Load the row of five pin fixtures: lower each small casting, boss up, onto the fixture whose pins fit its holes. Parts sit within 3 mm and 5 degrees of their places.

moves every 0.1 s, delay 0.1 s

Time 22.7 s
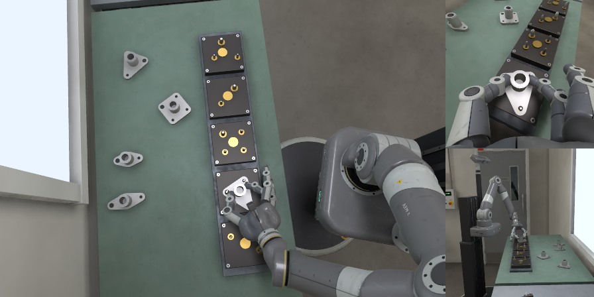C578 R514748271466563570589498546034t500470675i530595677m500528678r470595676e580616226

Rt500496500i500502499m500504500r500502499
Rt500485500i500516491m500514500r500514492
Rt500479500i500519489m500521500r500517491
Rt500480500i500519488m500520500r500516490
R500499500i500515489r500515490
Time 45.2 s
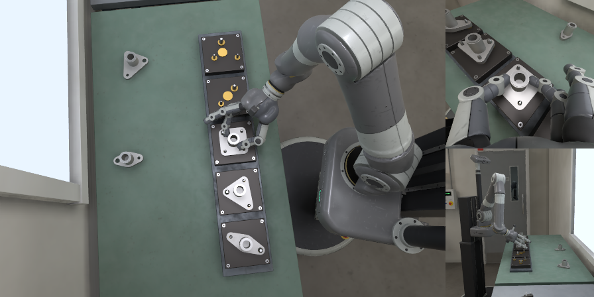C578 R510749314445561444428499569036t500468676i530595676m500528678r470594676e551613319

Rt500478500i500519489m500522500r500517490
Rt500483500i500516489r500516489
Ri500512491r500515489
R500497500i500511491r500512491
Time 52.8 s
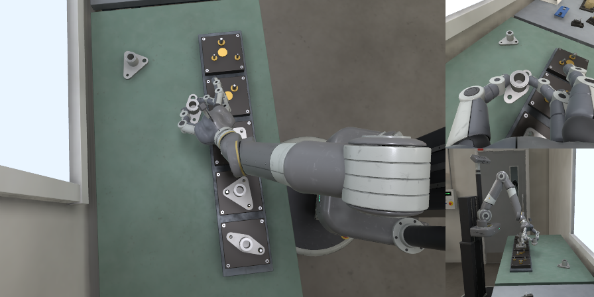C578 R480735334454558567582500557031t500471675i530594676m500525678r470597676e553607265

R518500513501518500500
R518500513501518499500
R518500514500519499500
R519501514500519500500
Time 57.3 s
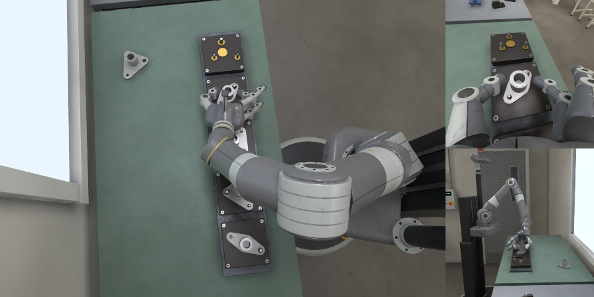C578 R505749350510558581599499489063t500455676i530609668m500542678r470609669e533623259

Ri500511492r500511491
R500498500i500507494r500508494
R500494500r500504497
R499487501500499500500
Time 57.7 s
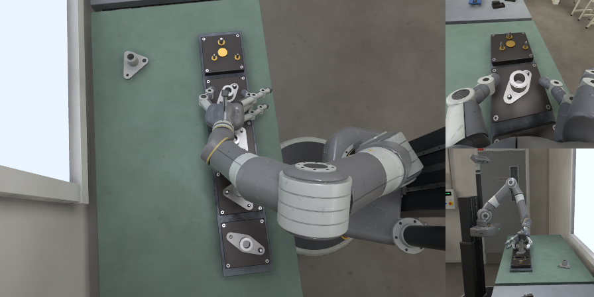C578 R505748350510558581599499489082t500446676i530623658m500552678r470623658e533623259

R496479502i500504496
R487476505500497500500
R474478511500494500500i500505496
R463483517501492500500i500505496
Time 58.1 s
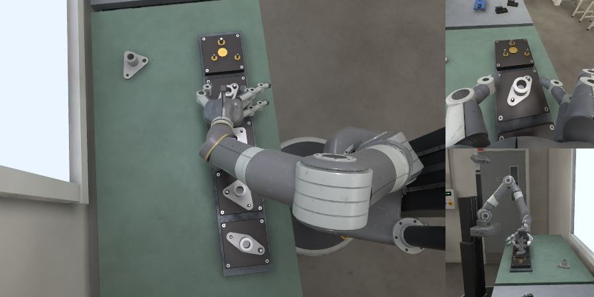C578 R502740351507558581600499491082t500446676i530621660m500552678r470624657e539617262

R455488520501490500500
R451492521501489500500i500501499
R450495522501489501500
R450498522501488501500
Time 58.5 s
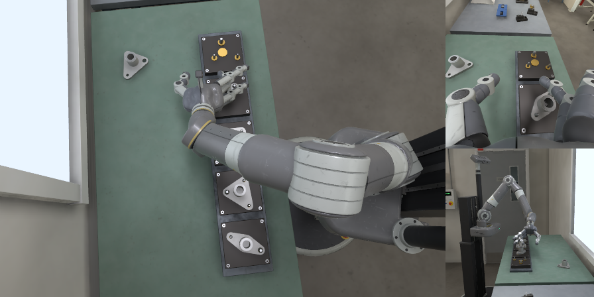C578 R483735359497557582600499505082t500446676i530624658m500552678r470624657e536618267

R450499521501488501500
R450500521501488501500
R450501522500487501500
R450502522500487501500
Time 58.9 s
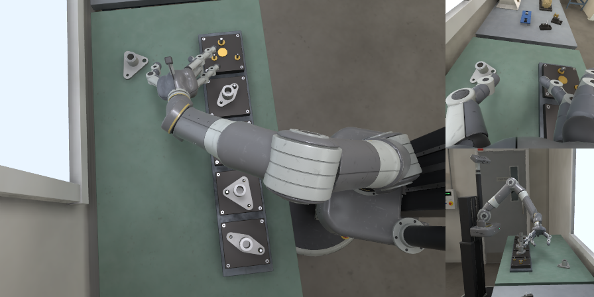C578 R461734369483556581598499521082t500446676i530624658m500552678r470624657e528624272

R451503522500488501500
R450507521501488501500e479524513
R450510521501488501500e478528513
R457516518500489501500
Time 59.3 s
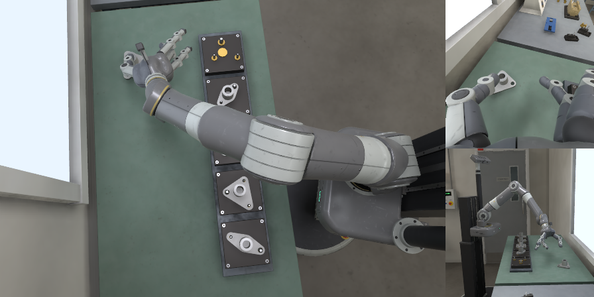C578 R439735379469555577593499538082t500446676i530624658m500552678r470624657e520632280

R468522514500491502500
R480524508500494502500
R489522502
R496516500
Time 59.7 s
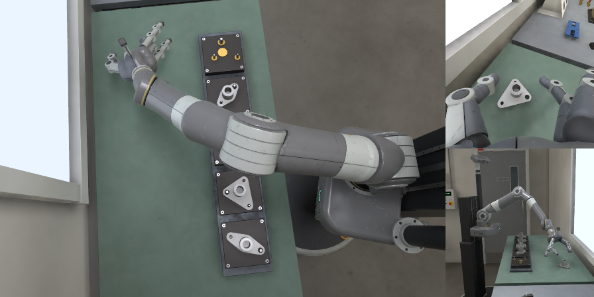C578 R425744385460555573587500548082t500446676i530624658m500552678r470624657e512644285

R499512500
R499507500
R500503500
hold
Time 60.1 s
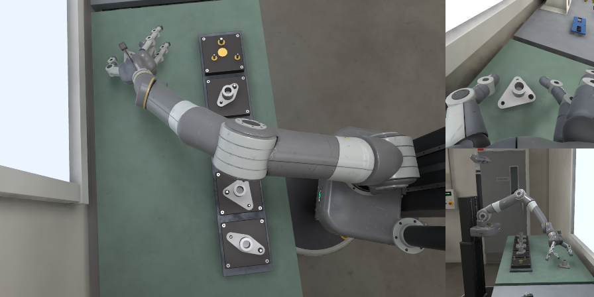C578 R424750385459555573587500549082t500446676i530624658m500552678r470624657e509650284

R501500500
hold
hold
R500501500t500501500i500501499m500499500
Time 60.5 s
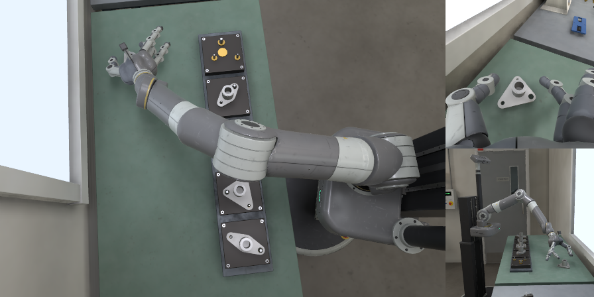C578 R424750385459554573587500549082t500446676i530624658m500552678r470624657e509650283

R500506500t500510500m500491500
R500512500t500512500m500488500
R500517499t500512500m500488500
R500520499t500512500m500488500
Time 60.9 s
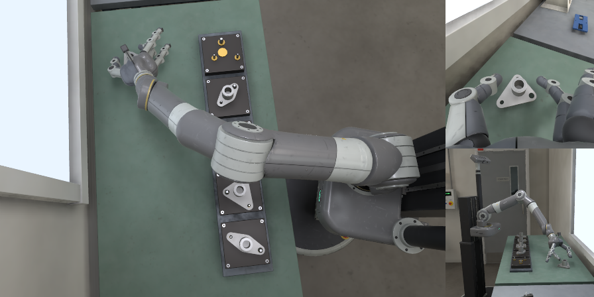C578 R424753385459555573587500549066t500454676i530623659m500543678r470624657e508652283

R500517499t500512500m500488500
R500512500t500512500m500488500
R500506500t500512500m500488500
R500502500t500512500m500489500
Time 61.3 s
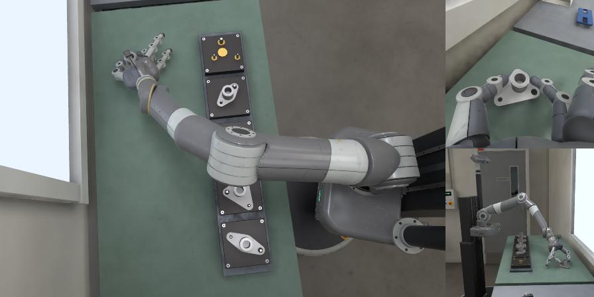C578 R424760385459555573587500549040t500467676i530623659m500530678r470624657e506658282

R500500500t500504499i500501499m500493498r500499501
Rt500510496i500498502m500482493r500496504
Rt500517493i500494505m500470487r500493506
Rt500519493i500491507m500469487r500492507
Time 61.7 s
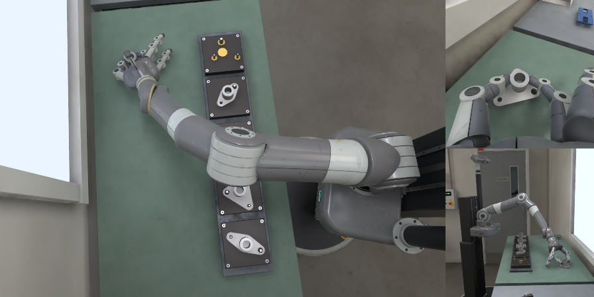C578 R424760385459554573587500549032t500471676i530621660m500526678r470623659e506658282

Rt500521493i500491507m500468487r500492506
Ri500494505r500492506
R500499500i500497502r500492506
R500495500r500492505
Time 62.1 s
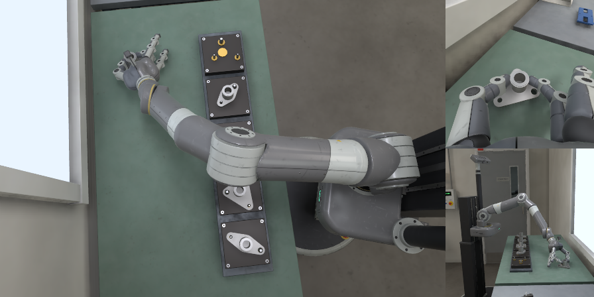C578 R424760385459554573587500549031t500471675i530610669m500526678r470613667e506658282

R500488500i500498501
R501478500500499500500i500497502r500497502
R503472500i500497502r500495503
R507472501500497500500i500496502r500495503
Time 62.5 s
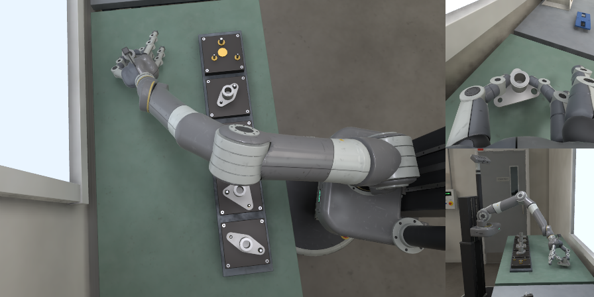C578 R424754385458555573587500550031t500472675i530607671m500526678r470607671e507654282

R511475501500495500500i500498501r500497501e514472506
R513478501500494500500r500499501
R516481504500493500500i500497501r500498501
R519486504500490500500
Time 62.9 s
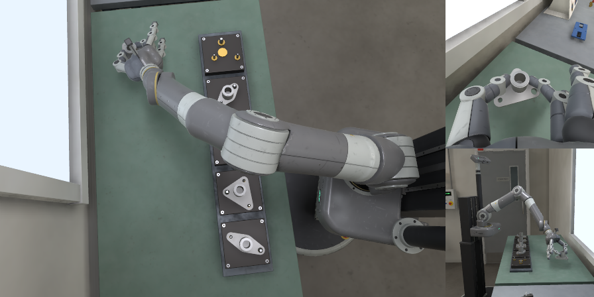C578 R429743386453554569583500556031t500472675i530604672m500526678r470603673e514642285

R519488502499489500500i500497502r500501499
R519489502499489500500i500495502r500500499
R521492502500487500500r500499500
R524493502500486500500i500498501r500497501
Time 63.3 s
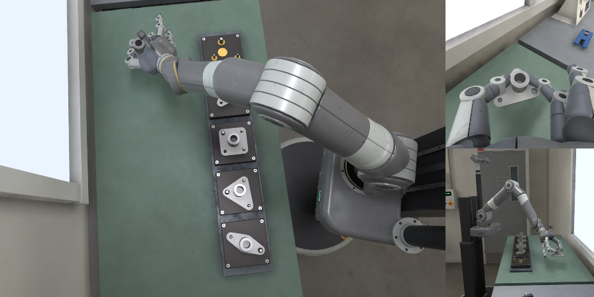C578 R437739386443555561572499569031t500472675i530599675m500526678r470601674e526628302

R526493504499485501500i500497501r500495502e536481538
R527494503499484501500e534485533
R527497503499484500500e535489533
R528497504499485500500
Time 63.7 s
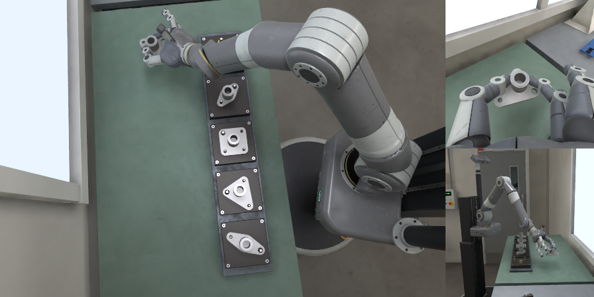C578 R448736387430554547555499583031t500472675i530595676m500526678r470596676e541619318

R528497505499485500500
R528498504499484500500
R529498504499483500500
R530498505499482500500e533501527
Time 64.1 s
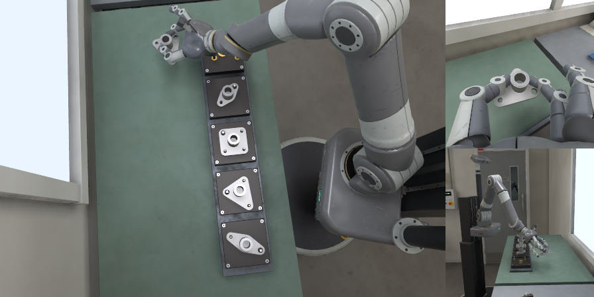C578 R460735388422554530535499594031t500472675i530594676m500526678r470596676e556616331

R531499506500482500500e526502521
R532500505499482500500e523504519
R533500505499481500500e521506519
R534500506499481500500e517508518
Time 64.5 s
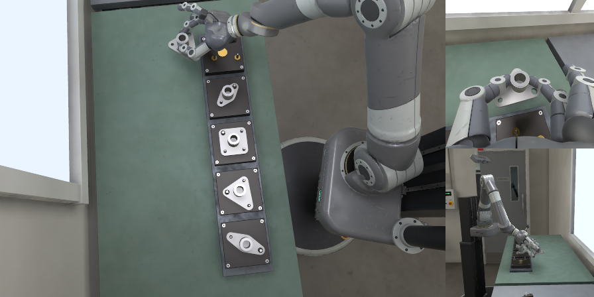C578 R473734389417555508509499600031t500472675i530594676m500526678r470596676e569616340

R534501506499481500500
R533502506500480500500
R533502506500480500500e505514517
R533503506499481500500
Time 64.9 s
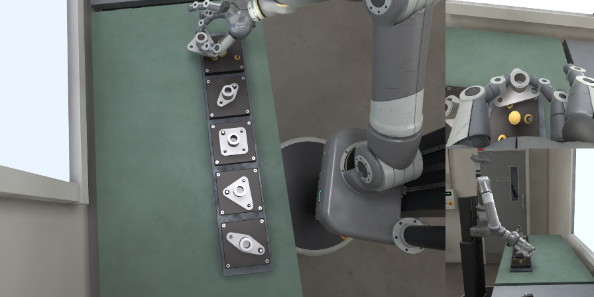C578 R488735391418555483480499598031t500472675i530594676m500526678r470596676e575620347

R528504505499483500500
R524505505499486500500
R518506504500489500500
R513508503500493500500
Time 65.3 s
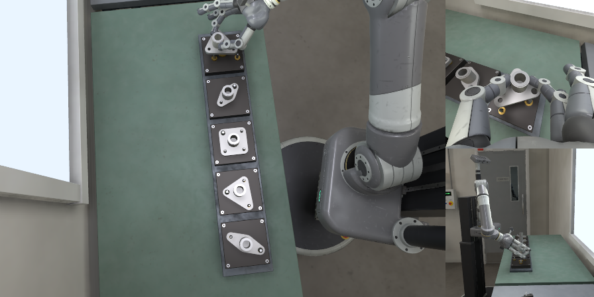C578 R500737392424555464457500590031t500472675i530594676m500526678r470596676e577626353

R506508501500496501500
R502507500
R500504500
hold
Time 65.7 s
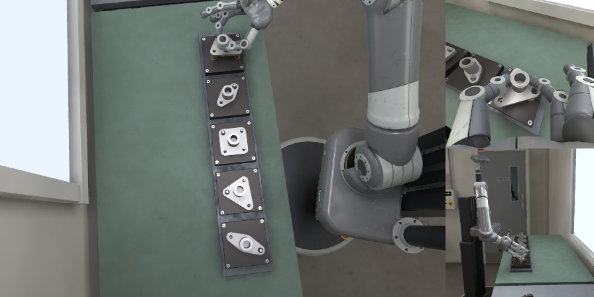C578 R502740392426554460453500588031t500472675i530594676m500526678r470596676e578630357

hold
R500500500500500499500
R500502499500501499500
R500504499501502499500
R501505499502502499500
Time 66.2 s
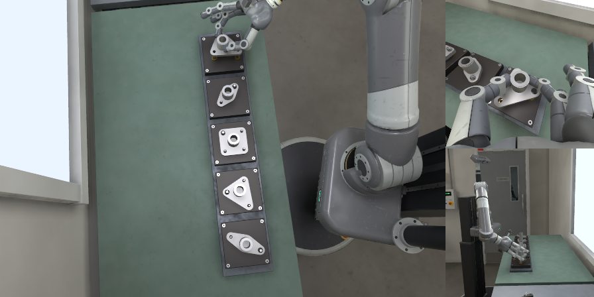C578 R502741392426555461453500588031t500472675i530594676m500526678r470596676e577630357

R501504499
R500505499500501499500
R500505500
R500505500
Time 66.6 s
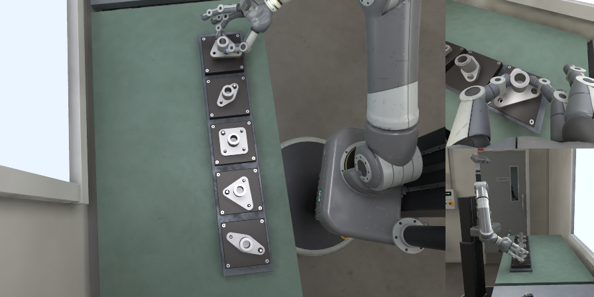C578 R502743392426556463455499589031t500472675i530594676m500526678r470596676e577630357

R501505500
R501505500
R500505500
R500505500
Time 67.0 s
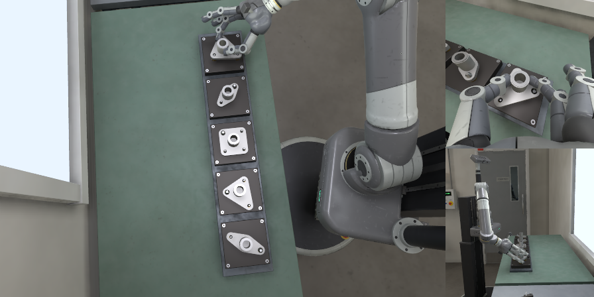C578 R502746392426556463455500589031t500472675i530594676m500526678r470596676e576631358

R500505500
R500505500
R500504500
R501502500
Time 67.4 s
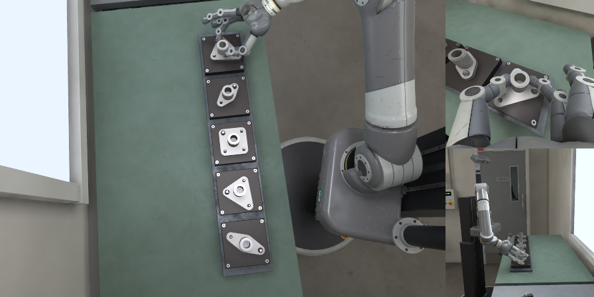C578 R502748392426556463455500589031t500472675i530594676m500526678r470596676e576633359

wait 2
Rt500515495m500475490r500499500
R500500500t500505499m500491498
Rt500499500m500501500r500501500
Rt500498500m500502500r500501500
Rt500497500m500503500
Rt500496500m500503500
Rt500487500i500515492m500512500r500514492
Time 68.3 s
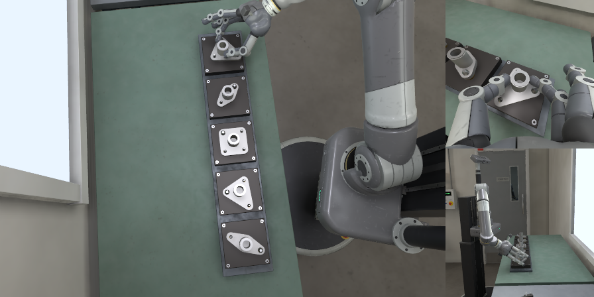C578 R503749392426557463455500589037t500469676i530594676m500529678r470596676e576633359

Rt500480500i500520489m500519500r500517491
Rt500480500i500522486m500520499r500517490
R500499500t500498500i500517488m500501499r500515489
R500496500t500497500i500512491m500503500r500512490
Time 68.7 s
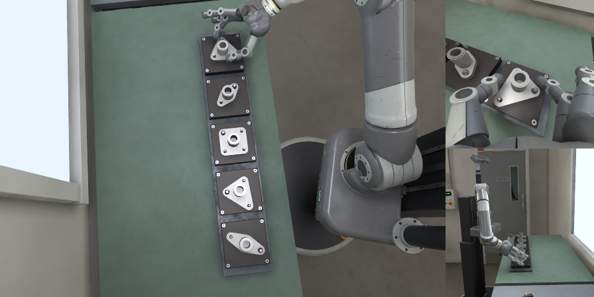C578 R502749392426557463455500589073t500451676i530614665m500547678r470613667e576633359

R500492500t500492500m500507500r500510492
R500486499t500490500i500503497
R500479499i500501499r500503498
R500471500i500501499
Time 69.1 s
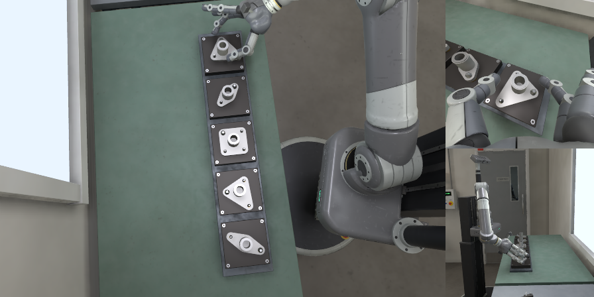C578 R502744392426557463455500589083t500446676i530623659m500553678r470624657e576631357

R500464500
R500459500
R500457499
R500461499
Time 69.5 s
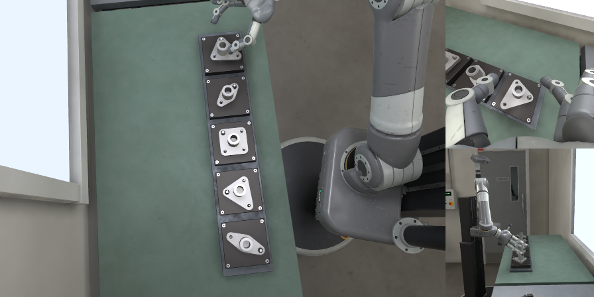C578 R502728392426557464456499590087t500444676i530623659m500554678r470625657e578622350

R500468500
R500475500
R500481501
R500487500
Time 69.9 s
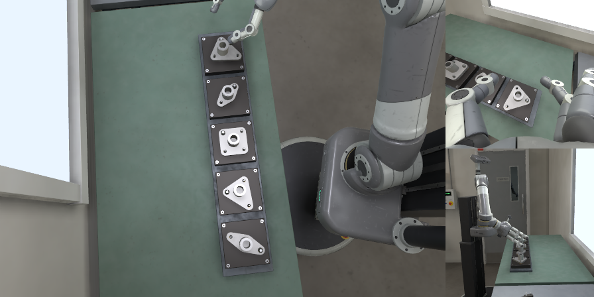C578 R503714392426557463455500589087t500444676i530623659m500554678r470625657e580616343

R500492500e505498499
R500496500
hold
hold
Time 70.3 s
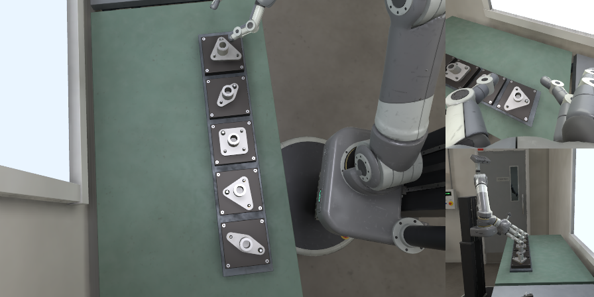C578 R503711392426557463455500589087t500444676i530623659m500554678r470625657e582615342

hold
hold
hold
hold
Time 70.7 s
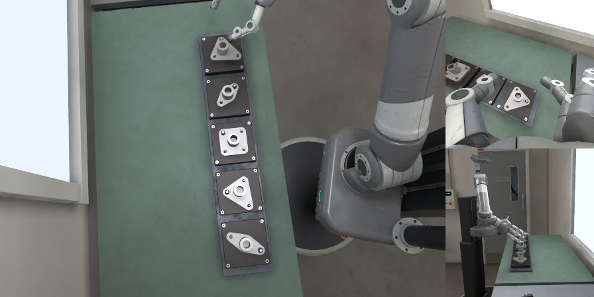C578 R503711392426557463455500589087t500444676i530623659m500554678r470625657e582615342

hold
hold
hold
hold
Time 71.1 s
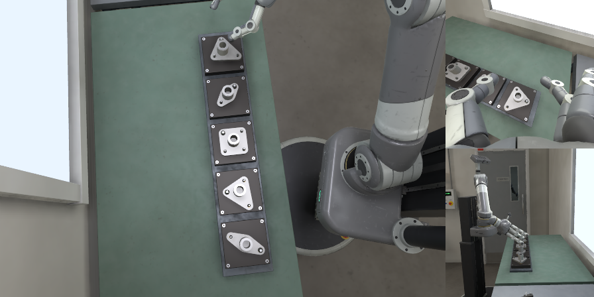C578 R503711392426557463455500589087t500444676i530623659m500554678r470625657e582615342

done
